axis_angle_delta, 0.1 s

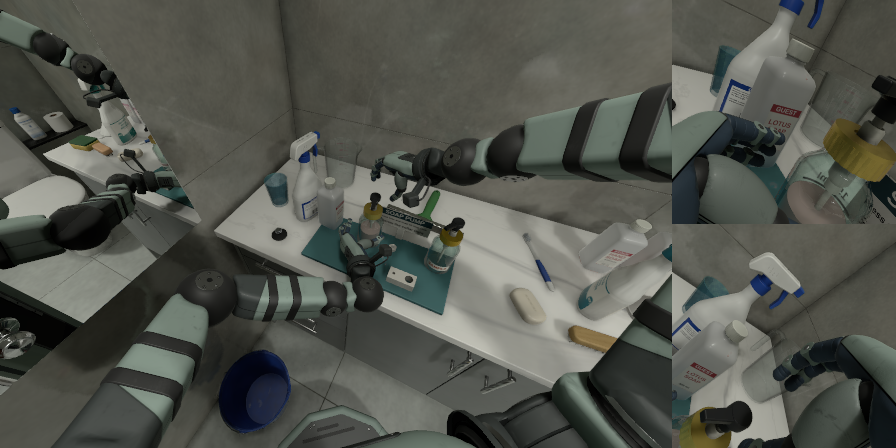R 537 -216 241, 26 11 -96, 90 33 28, 51, tips 12 9 104, 20 71 105, 5 73 105, -8 34 54. L 541 -183 95, 68 -69 -25, -71 -70 0, 81, tips 13 8 104, 18 -89 104, 4 -90 105, -10 -89 103. Base. Head -12 48. Camera 132 -18 606, 65 -14 -75, -21 -98 0

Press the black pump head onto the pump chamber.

right position: -2.2 -0.1 1.3; rotation: 0.16 0.99 -0.07 0.1; gripper: 5.0; thumb: 0.0 0.0 0.0; index: 0.0 0.0 0.0; middle: 0.0 -0.2 0.0; ring: 0.0 0.0 0.1
left position: -1.2 1.1 0.4; thumb: 0.0 0.1 0.0; index: 0.0 0.0 0.0; middle: 0.0 0.0 0.0; ring: 0.0 0.0 0.0
base: 0.0 0.0 0.0
